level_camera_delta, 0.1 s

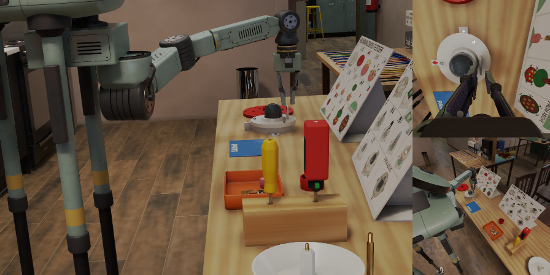R 238 389 1885, -1 100 1, 100 1 -7, 16. Base. Camera 1291, -2 26 97, 100 6 0

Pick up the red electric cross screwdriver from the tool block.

R494476444501514500540 B500500500
